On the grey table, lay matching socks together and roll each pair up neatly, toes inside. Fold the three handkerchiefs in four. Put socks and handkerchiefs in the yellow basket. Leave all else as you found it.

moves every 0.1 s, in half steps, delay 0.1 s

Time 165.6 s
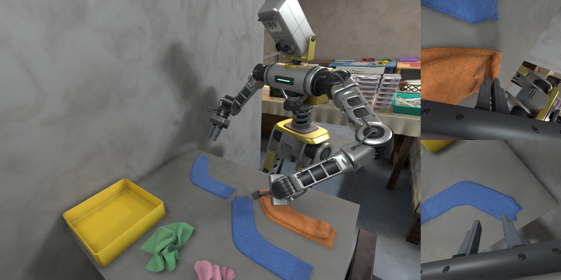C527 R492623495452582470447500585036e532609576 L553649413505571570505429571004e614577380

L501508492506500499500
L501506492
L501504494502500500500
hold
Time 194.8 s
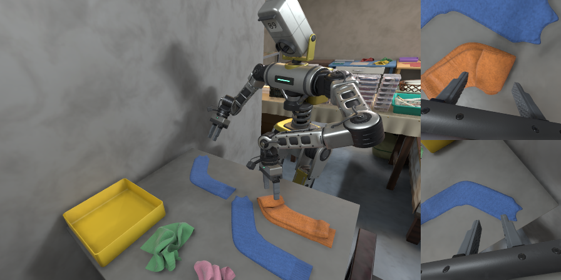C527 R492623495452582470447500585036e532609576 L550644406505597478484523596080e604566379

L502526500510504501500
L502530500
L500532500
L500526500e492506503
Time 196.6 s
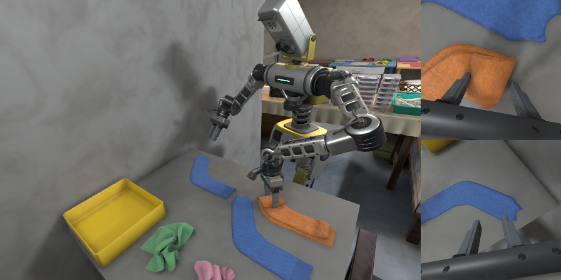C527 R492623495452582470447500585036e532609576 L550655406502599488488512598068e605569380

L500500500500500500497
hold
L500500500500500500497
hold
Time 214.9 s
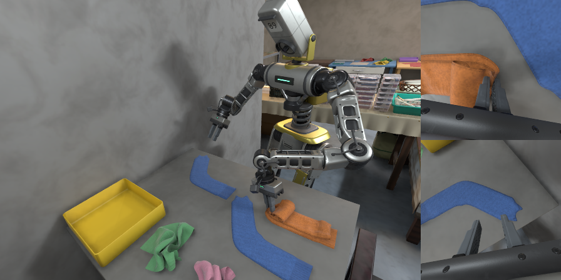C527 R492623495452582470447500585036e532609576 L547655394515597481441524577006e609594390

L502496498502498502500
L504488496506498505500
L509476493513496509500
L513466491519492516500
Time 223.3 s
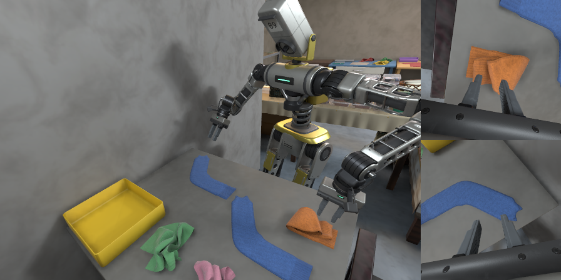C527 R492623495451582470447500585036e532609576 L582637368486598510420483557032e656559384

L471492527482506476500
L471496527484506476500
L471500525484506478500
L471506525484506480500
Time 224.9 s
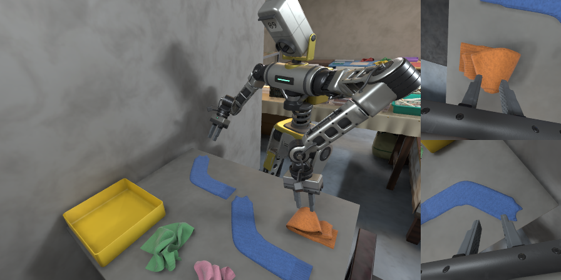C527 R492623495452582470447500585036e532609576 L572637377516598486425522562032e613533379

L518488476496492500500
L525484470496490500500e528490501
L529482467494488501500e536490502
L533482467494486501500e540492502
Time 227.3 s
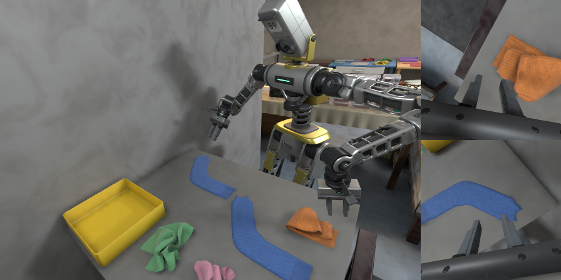C527 R492623495451582470447500585036e532609576 L595639371519598499408518535032e651557382

L460504522500514498500e469524491
L458498518500514500500e467522493
L460496518500514500500e467516493
L462494514498514500500e465512492
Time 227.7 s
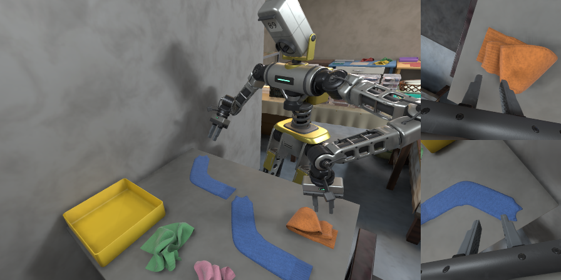C527 R492623495451582470447500585036e532609576 L585640376519598497413518545032e644563380

L465492511496514498500e465508492
L467490509494514497500e467502493
L469488505494514499500e469496493
L472488503494512499500e470500495
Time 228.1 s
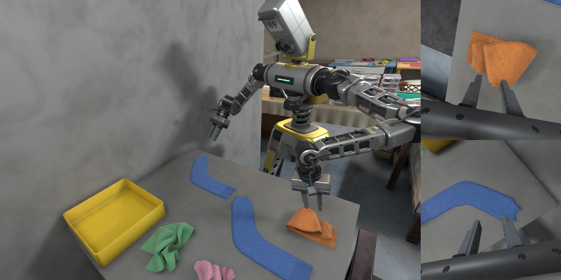C527 R492623495451582470447500585036e532609576 L578638378520598492418521553032e637564378

L478488502494510497500e476500496
L480488502494508497500e478496496
L484490500496506500500e484492496
L488492501496506500500
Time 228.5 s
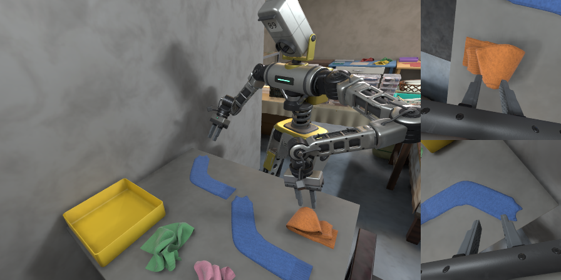C527 R492623495451582470447500585036e532609576 L573635379520597486422524558032e631564377

L492494499
L494496499498502500500
hold
hold
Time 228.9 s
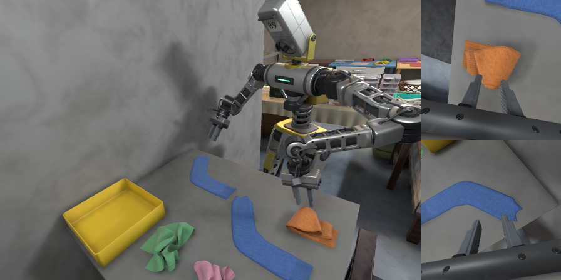C527 R492623495452582470447500585036e532609576 L571634379520597484424526560032e629563377

L500500500500500500540
L500506500500500500540
L502512498500502500540
L504524496500502498513
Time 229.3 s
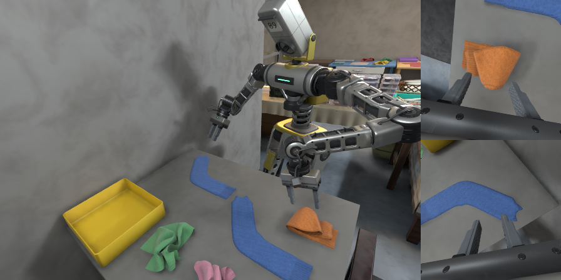C527 R492623495452582470447500585036e532609576 L571635379520597484424526560072e629563377

L504532496
L504538498
L504538498
L502538498
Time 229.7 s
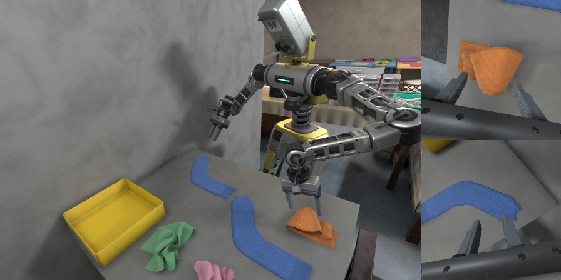C527 R492623495452582470447500585036e532609576 L572642378521596484425526560082e628565377

L500538498
L500538500
L500536500
L500528500
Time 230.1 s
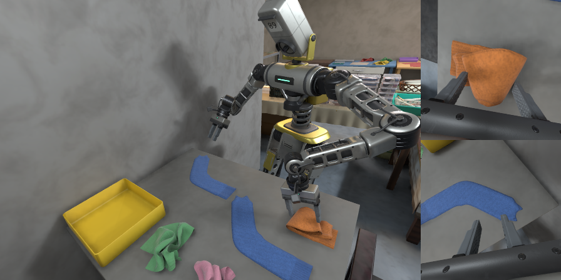C527 R492623495452582470447500585036e532609576 L572649378521596484425526560082e627568378

L500516500
L500506500
L500502500
hold
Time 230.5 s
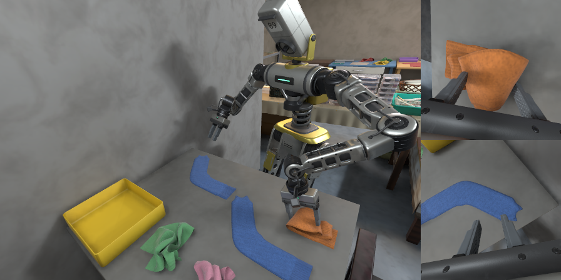C527 R492623495452582470447500585036e532609576 L572653378521596484425526560082e626570378

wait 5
L500500500500500500497
hold
L500500500500500500497
hold
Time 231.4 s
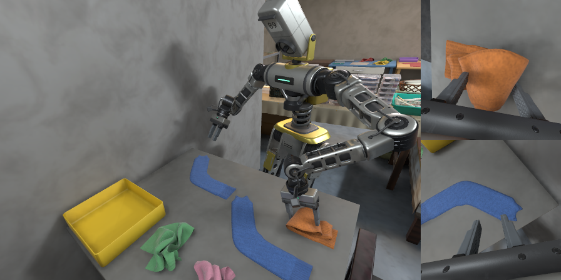C527 R492623495452582470447500585036e532609576 L572653378521596484425526560076e626570378

L500500500500500500497
hold
L500500500500500500497
hold
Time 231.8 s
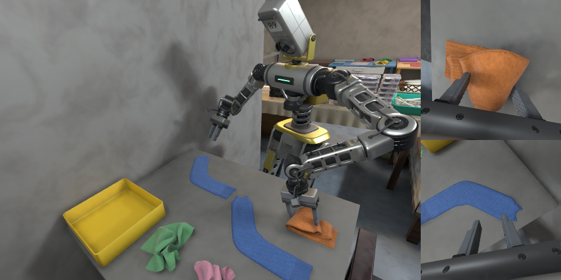C527 R492623495452582470447500585036e532609576 L572653378521596484425526560070e626570378

L500500500500500500497
hold
L500500500500500500497
hold
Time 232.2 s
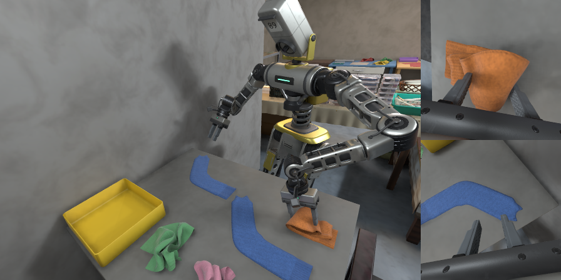C527 R492623495452582470447500585036e532609576 L572653378521596484425526560064e626570378

L500500500500500500497
hold
L500500500500500500497
hold
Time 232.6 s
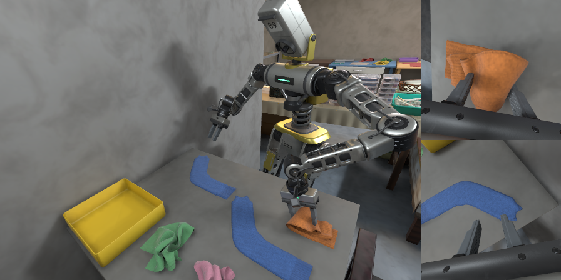C527 R492623495452582470447500585036e532609576 L572653378521596484425526560058e626570378

L500500500500500500497
hold
L500500500500500500497
hold
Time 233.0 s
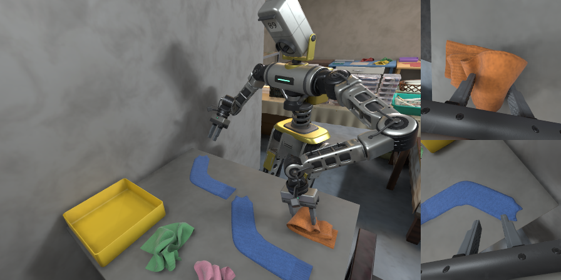C527 R492623495452582470447500585036e532609576 L572653378521596484425526560055e626570378

L500500500500500500497
hold
L500500500500500500497
hold
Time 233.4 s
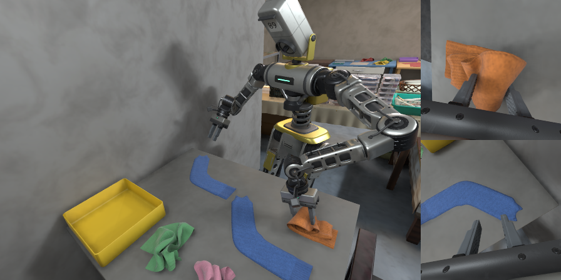C527 R492623495452582470447500585036e532609576 L572653378521596484425526560049e626570378

L500500500500500500497
hold
L500500500500500500497
hold
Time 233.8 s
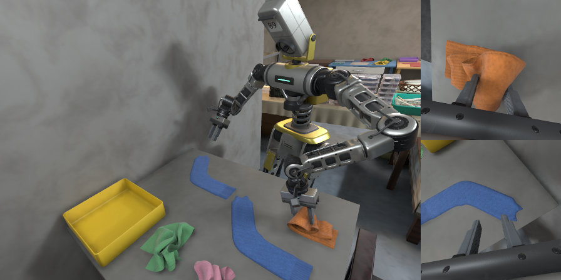C527 R492623495452582470447500585036e532609576 L572653378521596484425526560043e626570378

L500500500500500500497
hold
L500502500500500500497
hold
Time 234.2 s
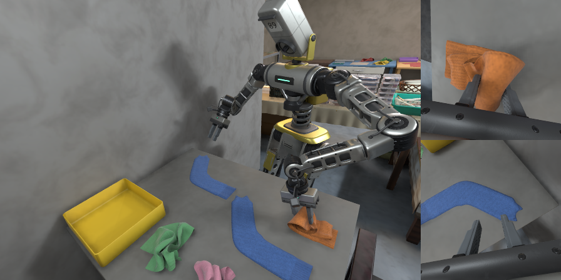C527 R492623495452582470447500585036e532609576 L572653378521596484425526560035e626570378

L502502500500500500497
hold
L500500500500500500497
L500500500
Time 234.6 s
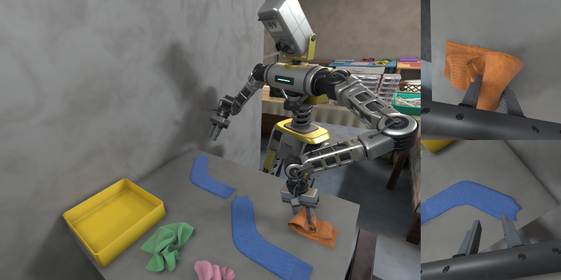C527 R492623495452582470447500585036e532609576 L572653378520597484425526560030e626570378

L500500500500500500497
hold
L500502500500500500497
hold
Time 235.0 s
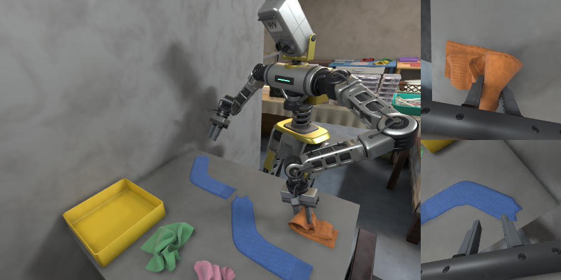C527 R492623495452582470447500585036e532609576 L572653378520597484425526560027e626570378

L500502500500500500497
hold
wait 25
L500500498504500502500
L502496498507500507500
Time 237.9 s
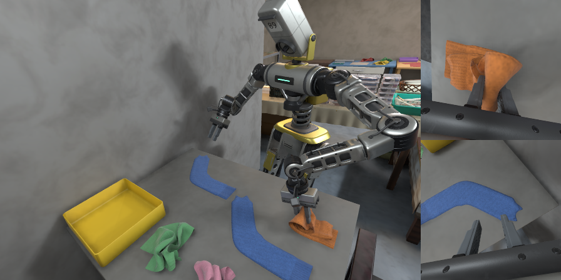C527 R492623495452582470447500585036e532609576 L572653378520597484425526560022e626570378

L502492498511500513500
L502490498516500520503
L502490498518500522500
L504490498518502522500
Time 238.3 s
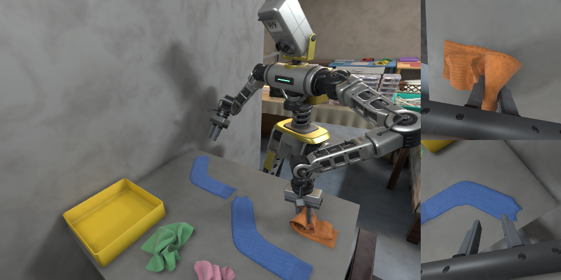C527 R492623495452582470447500585036e532609576 L572652378511599491423514562024e632567378

L504490498518502522497
L502490496518500522500
L502492496520500522500
L504494496520502522500
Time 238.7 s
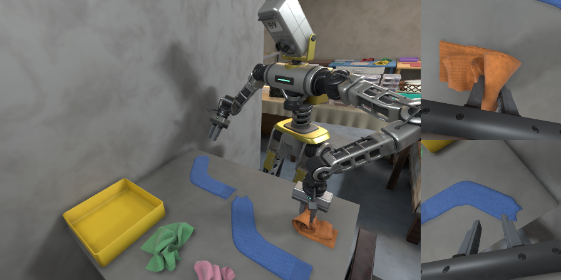C527 R492623495452582470447500585036e532609576 L573650377497600503423496563023e640562379

L504492496518502522500
L504494496518500522500
L504494496518500522500
L504496496518502522500
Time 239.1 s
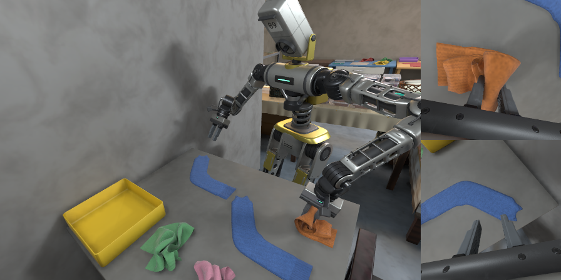C527 R492623495452582470447500585036e532609576 L574648376481597517426475562023e646559380

L504496496518502522500
L506498497518502522500
L504500498520502522500
L504502498520502522500
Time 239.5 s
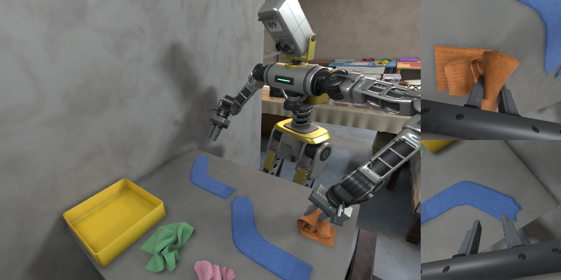C527 R492623495452582470447500585036e532609576 L575647376464588531433453557023e649557381

L502504498520500522500
L502504498518500522500
L504506498518502522500
L504506496518502520500
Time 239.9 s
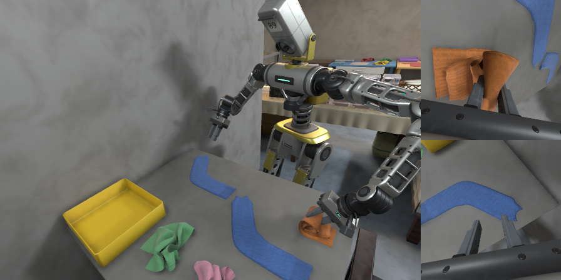C527 R492623495452582470447500585036e532609576 L576648375451576543442435549023e649559381

L502504496515502516500
L500502498509500511500
hold
L500500500500500502500
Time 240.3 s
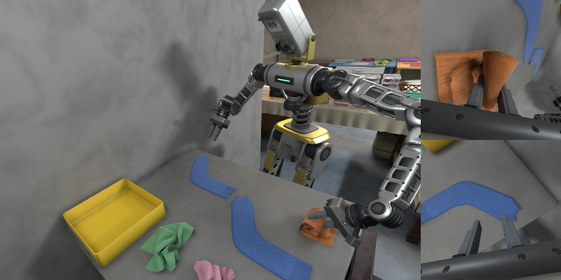C527 R492623495452582470447500585036e532609576 L577649374444565551451424543023e647563381

hold
L500500500
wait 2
L500496500
L502494498
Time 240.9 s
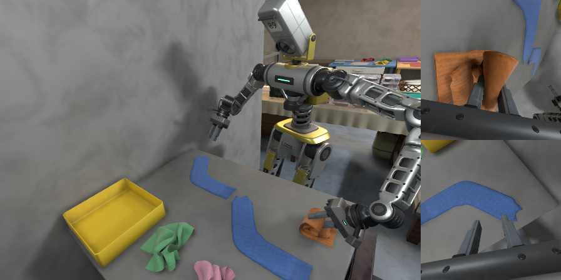C527 R492623495452582470447500585036e532609576 L577649374443564551452423543023e647563381

L502492498
L502492498
hold
hold
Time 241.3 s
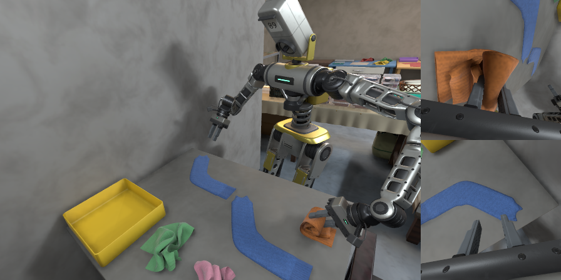C527 R492623495452582470447500585036e532609576 L577647374443564551452423543023e647562381

hold
L504500496498500496525
L509498493495500493500
L518496484487500487500
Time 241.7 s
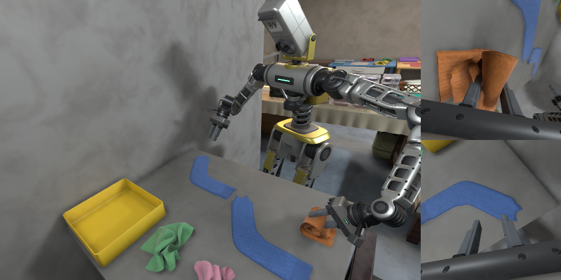C527 R492623495452582470447500585036e532609576 L578647373444566550450425543045e647562381

L526496478482500480500
L528496479480500476500
L524496482480500476500
L517492488480500478500
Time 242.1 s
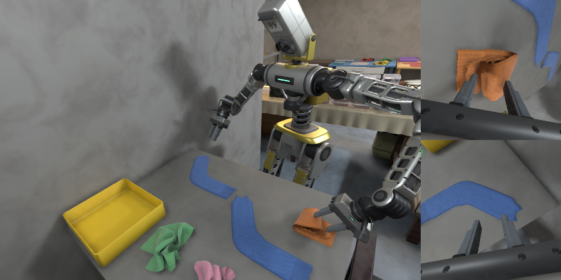C527 R492623495452582470447500585036e532609576 L583646369455579541440439552048e651557382

L511484493480500478500
L507478495478500476500
L504476496478500476500
L502476498480500476500
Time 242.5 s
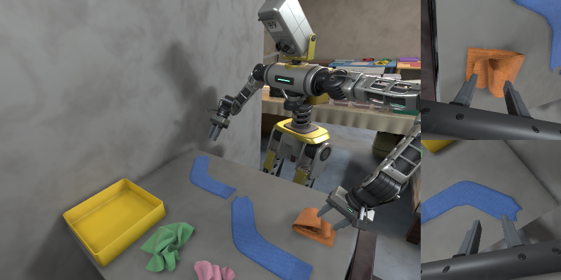C527 R492623495452582470447500585036e532609576 L585643368469591527432459560048e654553383

L502476500480500476500
L498476502480500476500
L494478503480498478500
L491480507480498478500
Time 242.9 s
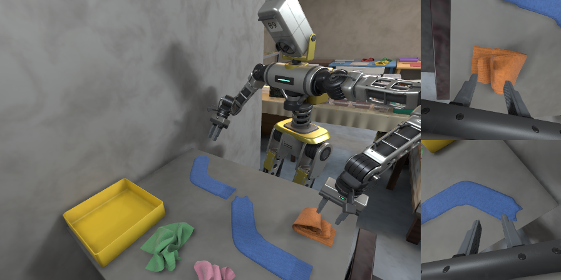C527 R492623495451582470447500585036e532609576 L585637368486598513426481565048e654552383

L489480509480498476500
L485486511478498476500
L483494512480498476500
L480502516480498476500e451534485
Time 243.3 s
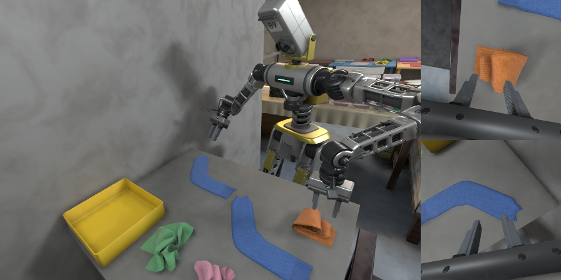C527 R492623495452582470447500585036e532609576 L582634370503600498424504565048e649555381

L476508520480498478500e441534486
L478508516486498483500e449524489
L487508511491498489500e466518495
L493504505
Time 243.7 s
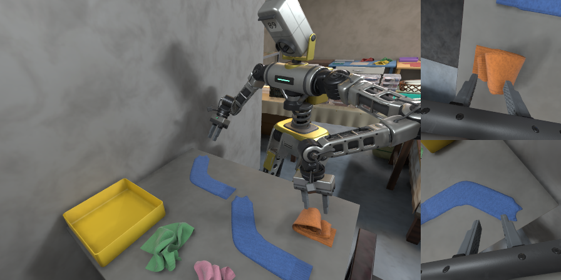C527 R492623495452582470447500585036e532609576 L578635373518597486425523562048e638562378

hold
hold
hold
L498502504502500502472
L493506507504500504500
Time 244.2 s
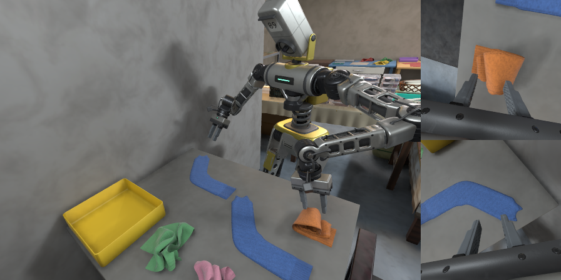C527 R492623495452582470447500585036e532609576 L577635374518597485425524561048e637563378

L485512513507500509500
L480518518511500511500
L480522516511498513500
L485524513511498513500
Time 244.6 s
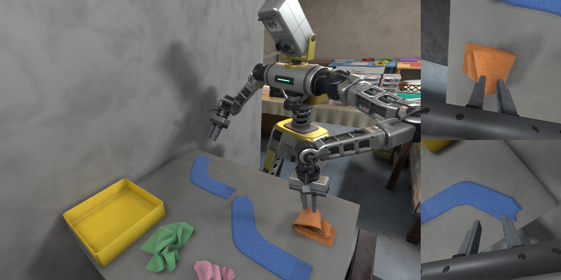C527 R492623495452582470447500585036e532609576 L574638377512599491423515562020e637564378

L491526507509500511500
L493528505507500511500
L498532504507500509500
L498532502507500507500
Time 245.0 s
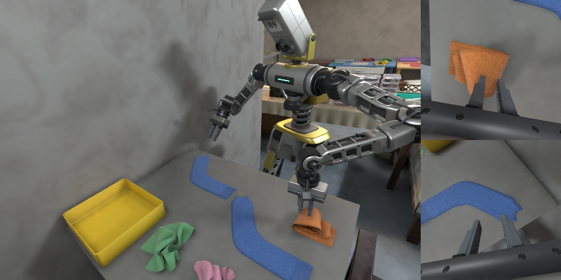C527 R492623495452582470447500585036e532609576 L572644379504600497422505562020e637565378

L498524502505500507500
L500516500
L502508500
hold
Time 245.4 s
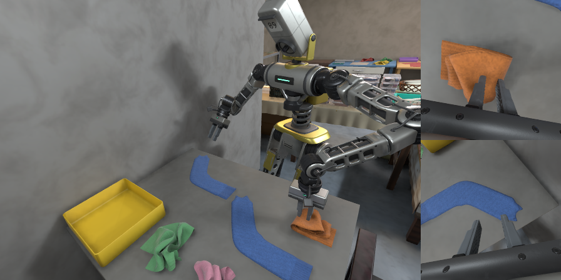C527 R492623495452582470447500585036e532609576 L572649379500600500422500562020e638566379

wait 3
L502500498
L507500495
L513500489
L517500486
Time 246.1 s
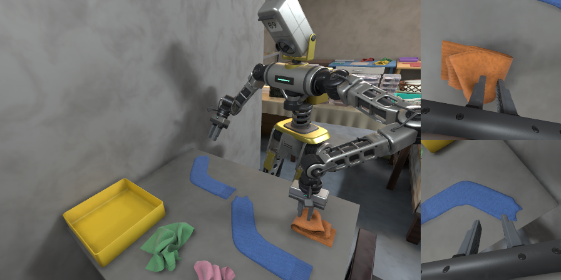C527 R492623495452582470447500585036e532609576 L572649378500600500422500563020e638566379

L520500484
L520500484
L518502484
L520502484
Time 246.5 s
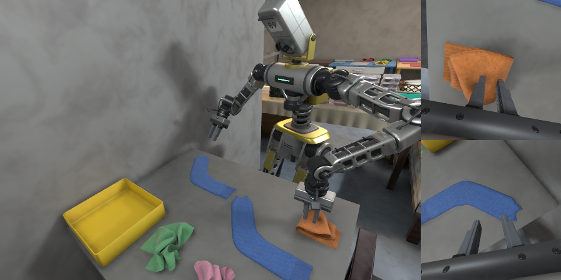C527 R492623495452582470447500585036e532609576 L576649375500600500422500563020e641564379

L519500486
L519500486
L513500487
L509502493
